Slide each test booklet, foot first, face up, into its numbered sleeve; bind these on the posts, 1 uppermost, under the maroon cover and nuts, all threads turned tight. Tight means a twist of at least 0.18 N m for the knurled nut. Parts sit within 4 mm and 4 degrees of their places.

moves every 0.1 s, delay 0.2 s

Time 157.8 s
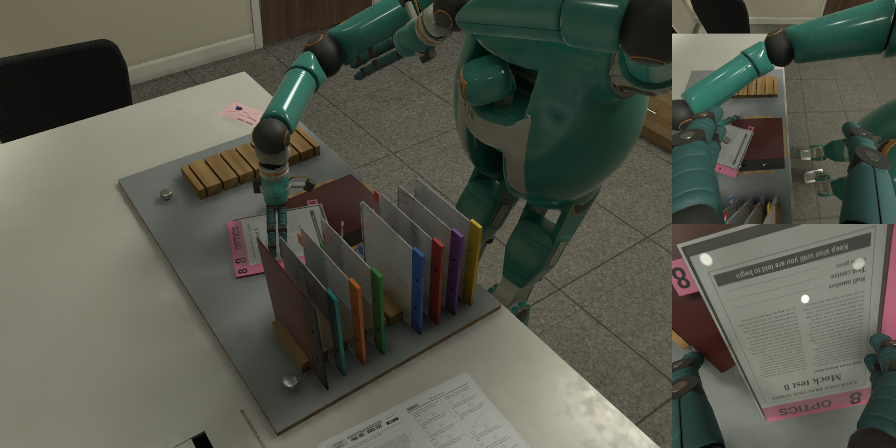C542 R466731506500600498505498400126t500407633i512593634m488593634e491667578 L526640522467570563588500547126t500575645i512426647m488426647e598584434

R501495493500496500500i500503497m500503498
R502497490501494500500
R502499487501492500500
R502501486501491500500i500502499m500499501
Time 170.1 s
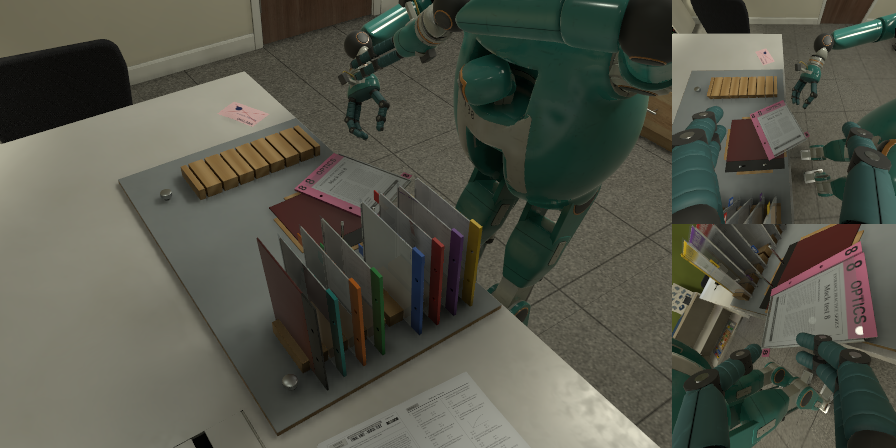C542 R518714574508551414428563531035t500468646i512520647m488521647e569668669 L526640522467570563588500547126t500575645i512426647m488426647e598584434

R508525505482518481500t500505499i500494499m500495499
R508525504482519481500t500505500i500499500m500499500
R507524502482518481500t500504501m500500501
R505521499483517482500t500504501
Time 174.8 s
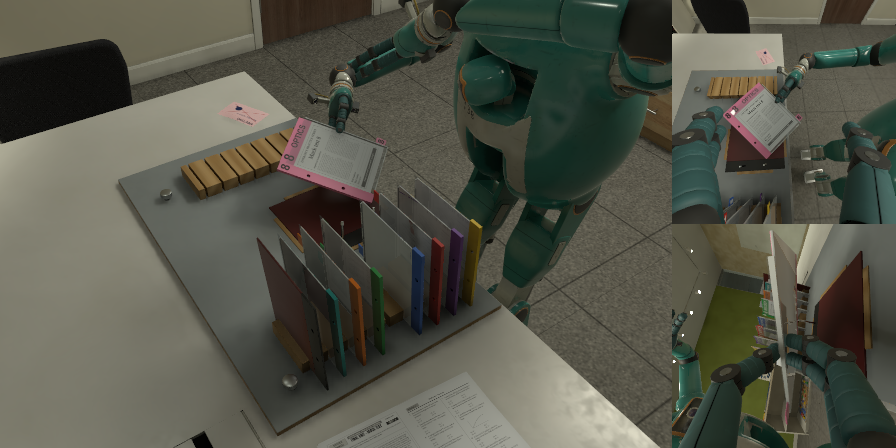C542 R499704558498503400473596503000t500491645i512508646m488508646e565690653 L526640522467570563588500547126t500575645i512426647m488426647e598584434

R490488495498490514500m500480490
R490488495498489513500
R490488495498489513500
R491488495498489514500
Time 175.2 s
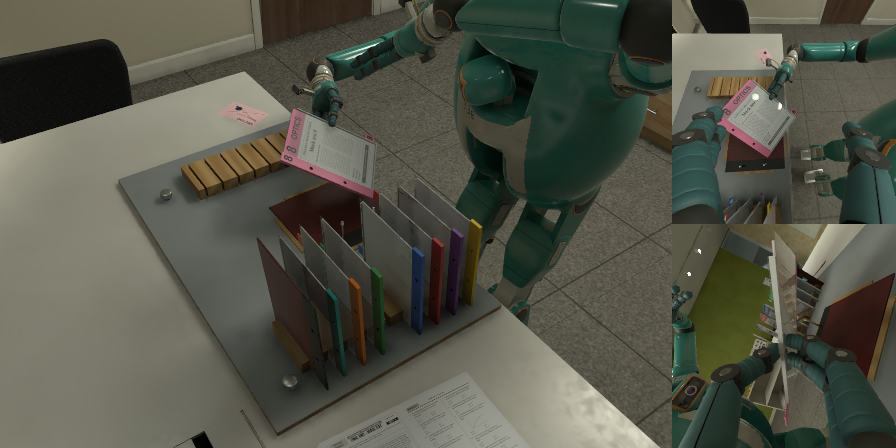C542 R494698556514503401454589497000t500491645i512508646m488508645e552691650 L526640522467570563588500547126t500575645i512426647m488426647e598584434

R491488495499490514500
R490487495499490513500
R490487494498489513500
R491488494498489513500
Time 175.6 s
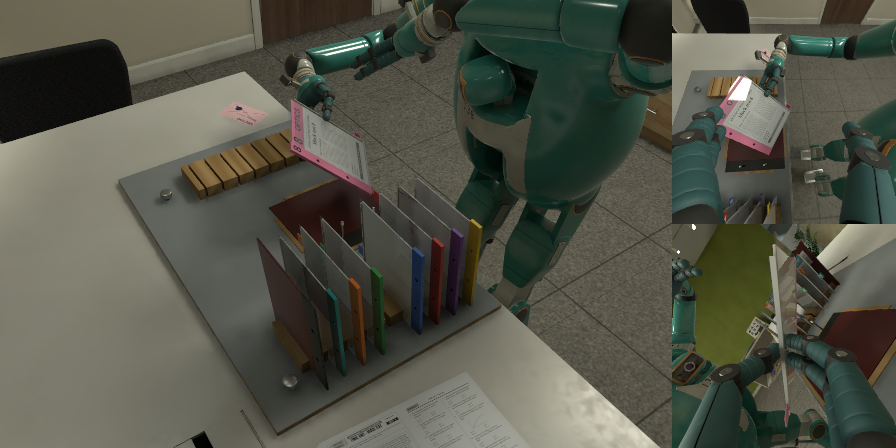C542 R490692554529506404438577486000t500491645i512508646m488508645e539690646 L526640522467570563588500547126t500575645i512426647m488426647e598584434

R492489495499491512500
R493490496499493510500
R495493498499495507500t500529482m500481491
R497496499499496504500
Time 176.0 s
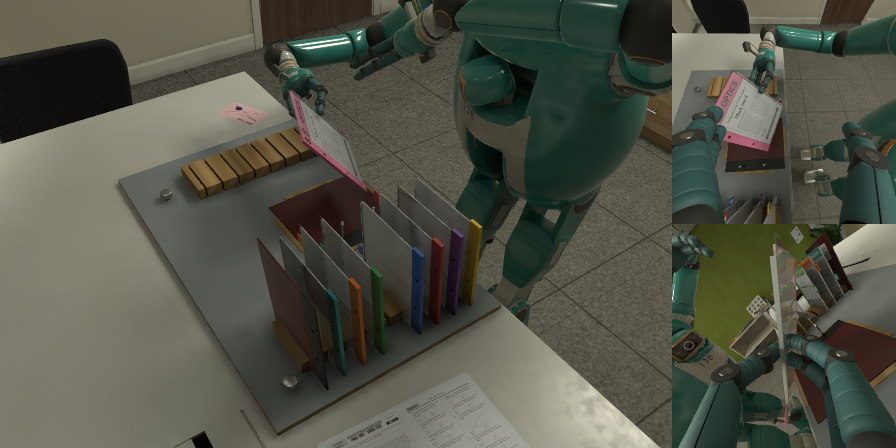C542 R486687551542511410427563474000t500491645i512508646m488508645e527687641 L526640522467570563588500547126t500575645i512426647m488426647e598584434

R498498499499498502500
hold
hold
hold
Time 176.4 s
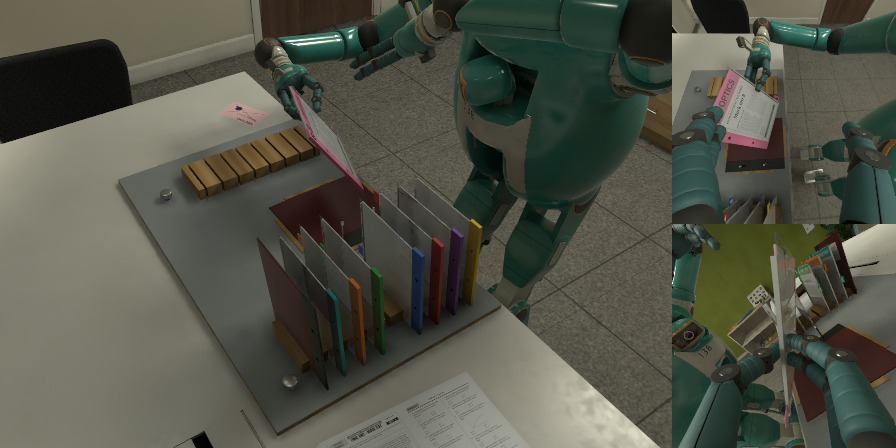C542 R485685551547514413424557469000t500491645i512508646m488508645e523686638 L526640522467570563588500547126t500575645i512426647m488426647e598584434

B504500502
B516499508
R499500499 B532499515
B544499520
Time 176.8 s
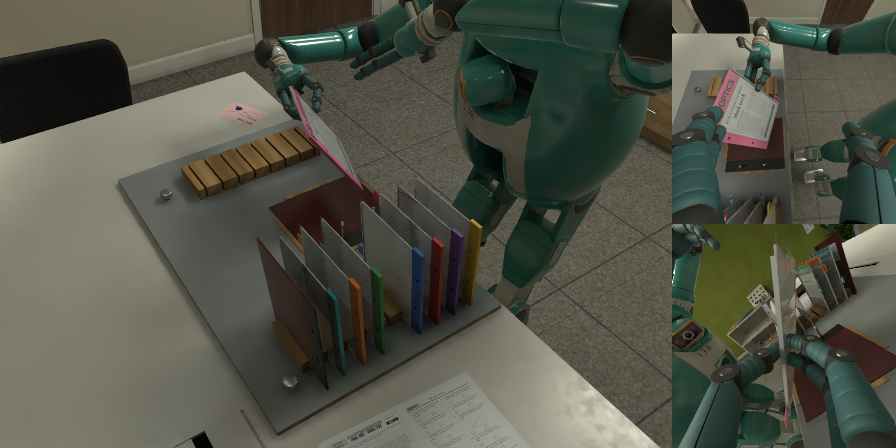C542 R485685550547514413424557469000t500491645i512508646m488508645e522686638 L526640522467570563588500547126t500575645i512426647m488426647e597584434

B547499522
B540499519
B527499513
hold
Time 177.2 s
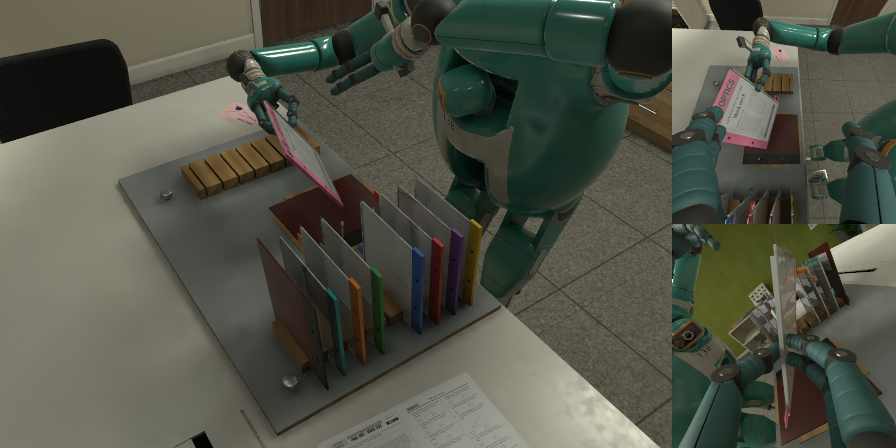C542 R470685534551514415426557465000t500491645i512508646m488508645e503686624 L513640507463570561585500552126t500575645i512426647m488426647e590584424

hold
B500500500
R503500501501500498500
R502502499503499494500
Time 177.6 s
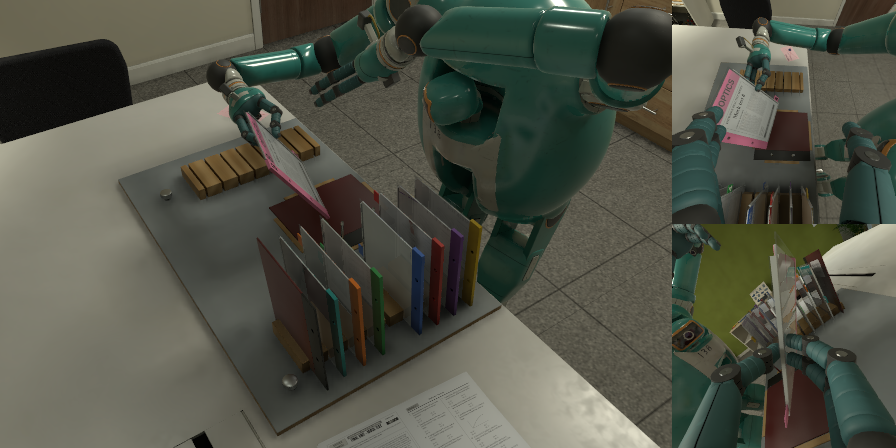C542 R465685527554514417427557463000t500491645i512508646m488508645e495686617 L508640501462570560584500554126t500575645i512426647m488426647e587584420

R507503502506499489500
R514502505508498485500
R517504505510498482500
R516505505511498480500
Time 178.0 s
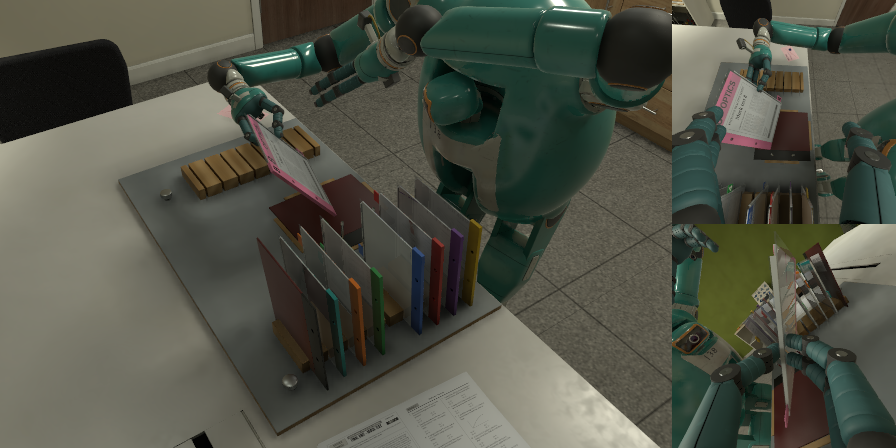C542 R466686527555514418433565465000t500491645i512508646m488508645e495685618 L508640501462570560584500554126t500575645i512426647m488426647e587584420

R517506505511497479500
R518507505511497479500
R518509505512498479500
R517511506512498480500
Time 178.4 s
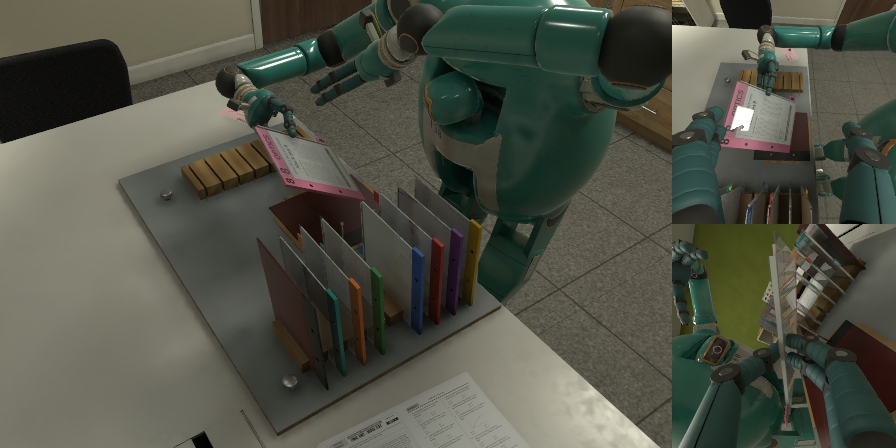C542 R474688529562510422456587476000t500491645i512508646m488508645e497683622 L508640501462570560584500554126t500575645i512426647m488426647e587584420

R515514505510497481500
R514516504509497482500
R512516503508498486500
R509516503506499490500
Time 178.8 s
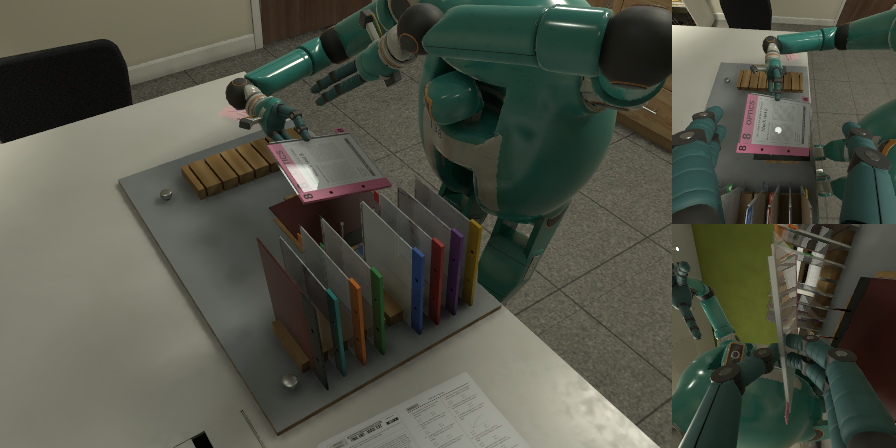C542 R482693532567504425486599492000t500491645i512508646m488508645e499683624 L508640501462570560584500554126t500575645i512426647m488426647e587584420

R505514502503500494500
R502512501
R500508500m500482492
R500505499
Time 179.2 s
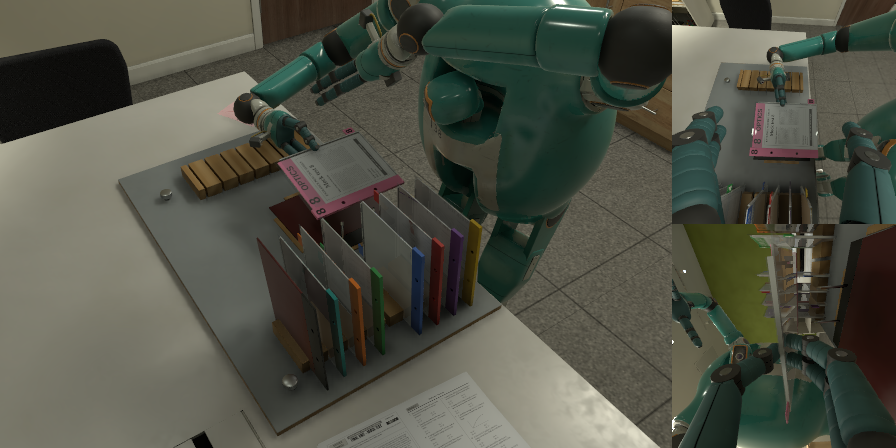C542 R486700533568500427502600502000t500491645i512508646m488508646e501685624 L508640501462570560584500554126t500575645i512426647m488426647e587584420

hold
R500501500
hold
hold
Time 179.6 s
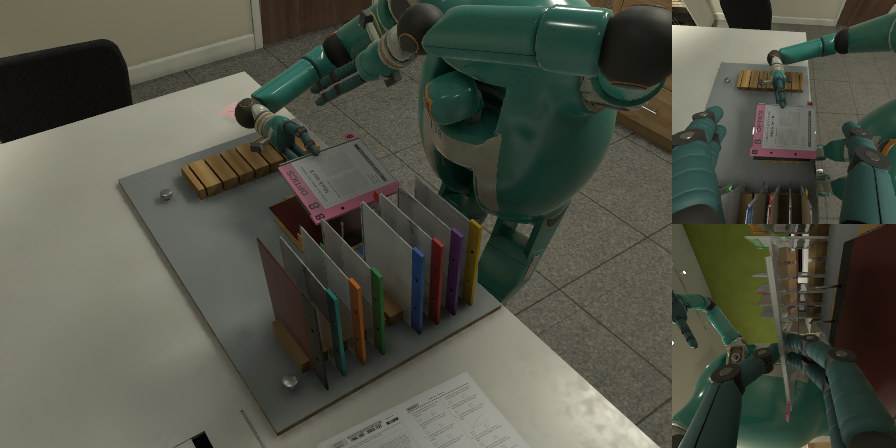C542 R486702533568500427502600501000t500491645i512508646m488509646e501686623 L508640501462570560584500554126t500575645i512426647m488426647e587584420

hold
R500502500
R500504499
R499507498
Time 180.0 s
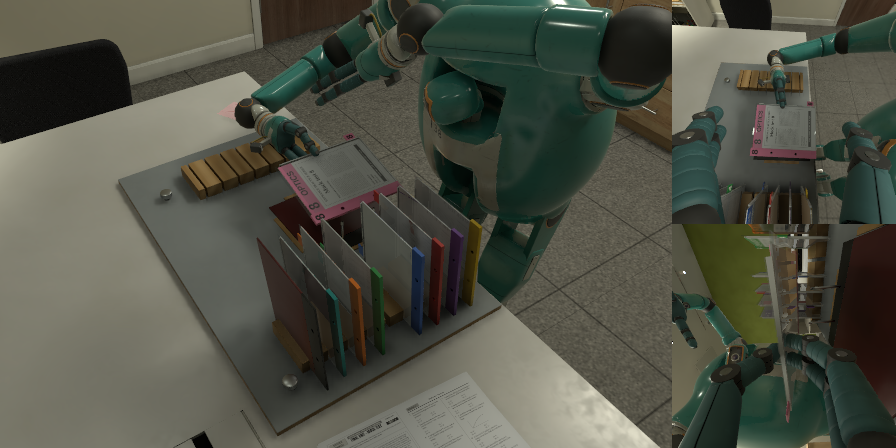C542 R486703533568500427502600502000t500491645i512508646m488509646e501686623 L508640501462570560584500554126t500575645i512426647m488426647e587584420

R498508498499499500500
R498509499
R499510499
R500512499500500501500
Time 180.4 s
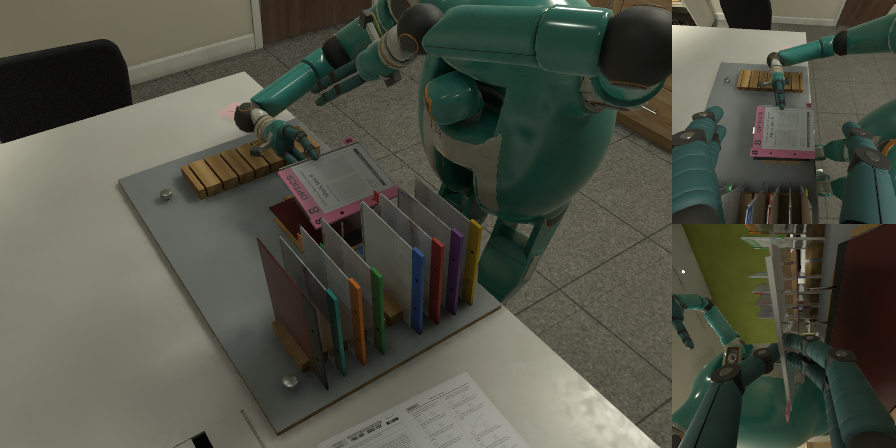C542 R485705532569500427502600501001t500491645i512508646m488509646e501687622 L508640501462570560584500554126t500575645i512426647m488426647e587584420

R500512500
R500509500
R500506500
R500503500
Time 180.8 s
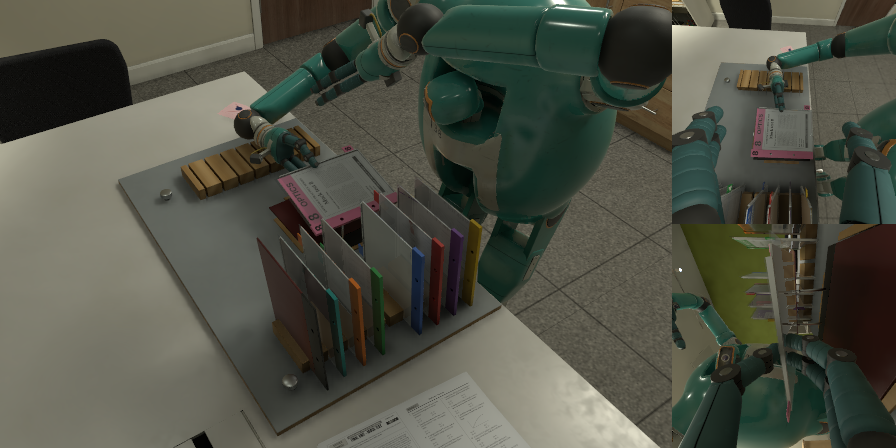C542 R485711532569500427501600501000t500491645i512508646m488509646e501689619 L508640501462570560584500554126t500575645i512426647m488426647e587584420

R500501500
hold
hold
R500502500501500500500
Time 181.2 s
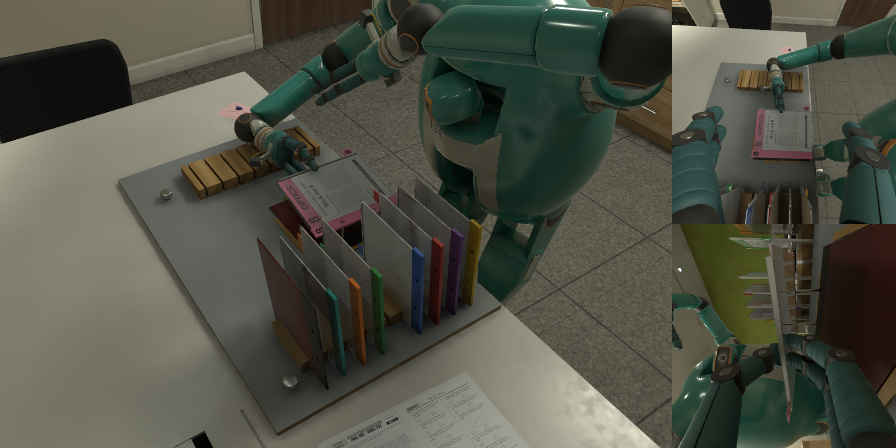C542 R485712532569500427501600501000t500491645i512508646m488509646e501689619 L508640501462570560584500554126t500575645i512426647m488426647e587584420

R500506499503500501500
R501511499505500503500
R501514498507500505500t500523487i500484493m500485494
R501513498509500507500t500508496i500494498m500495498
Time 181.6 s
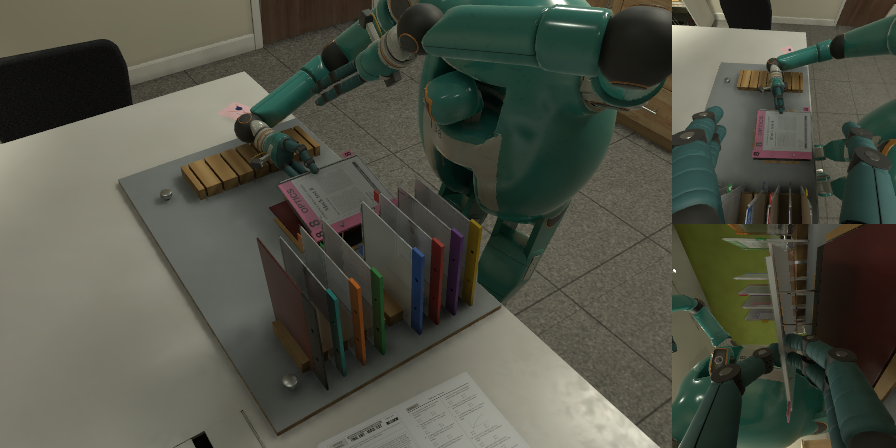C542 R485714532569504427499600505000t500491645i512508646m488509646e501689619 L508640501462570560584500554126t500575645i512426647m488426647e587584420

R501511499510500509500t500499500i500501500m500501500
R501508500511500511500t500498500i500502500m500502500
R501506500512499512500t500497500i500503500m500503500
R501505499512499512500t500497500i500503500m500503500
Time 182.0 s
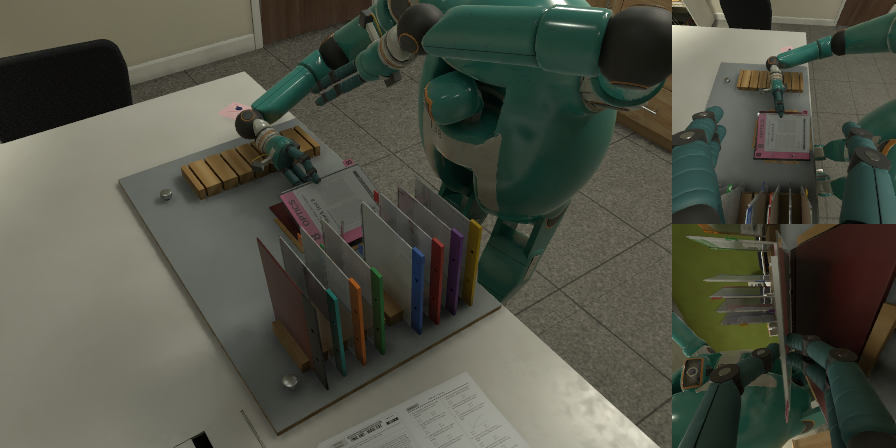C542 R485720531567522429487597519004t500489646i512510646m488510646e499686621 L508640501462570560584500554126t500575645i512426647m488426647e587584420

R501504499511499512500m500503500
R501503500508500509500i500501499
R500502500505500506500
hold
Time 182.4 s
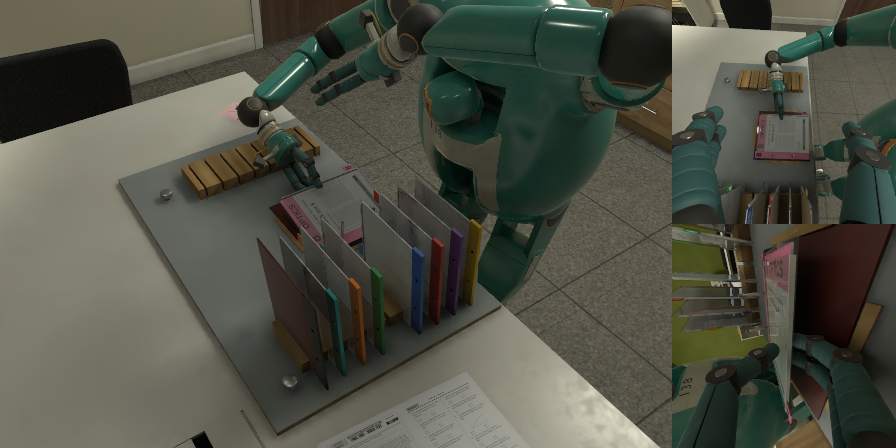C542 R486723531562546436470589534011t500486646i512514647m488514646e496680625 L508640501462570560584500554126t500575645i512426647m488426647e587584420

hold
hold
R498499504m500499500
R495499508i500498499
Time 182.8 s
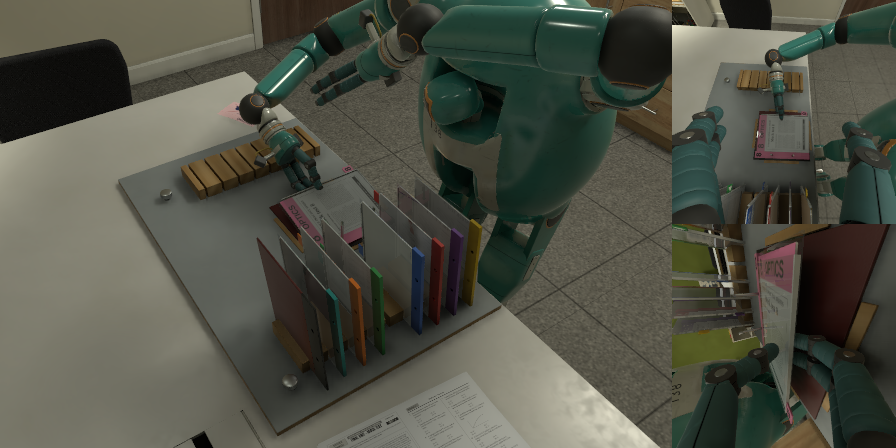C542 R485724531560550438467587537011t500486646i512515646m488515646e495678625 L508640501462570560584500554126t500575645i512426647m488426647e587584420

R491495513
R490490516
R492481513499499501500i500498500m500499500
R497475507496498504500t500499500i500499501
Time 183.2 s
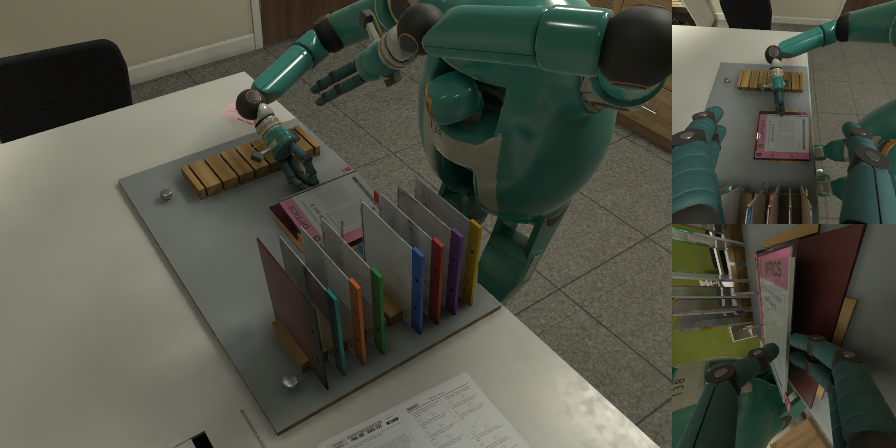C542 R483722535560550437467587537011t500486646i512514646m488514646e495676627 L508640501462570560584500554126t500575645i512426647m488426647e587584420

R507473497490497508500i500501501m500501500
R515475487485495512500m500501500
R520478479481494515500
R523479476479493517500
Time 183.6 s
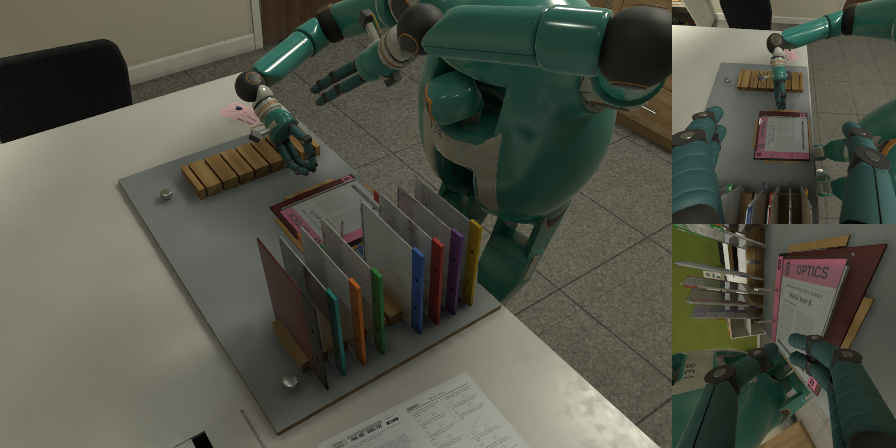C542 R483711536558548435458587526011t500485646i512513646m488514646e496672631 L508640501462570560584500554126t500575645i512426647m488426647e587584420

R524479475478493518500
R524481475478493518500
R525485473479493517500
R526489471479494517500
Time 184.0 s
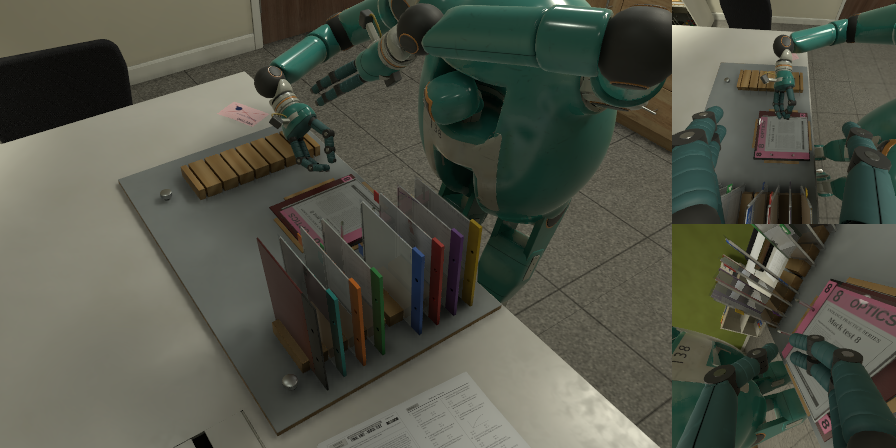C542 R493702526554541426434575494012t500485646i512514646m488514646e502677632 L508640501462570560584500554126t500575645i512426647m488426647e587584420

R527496468480494516500
R528501466481494515500
R529504465482494515500
R529506465482494515500
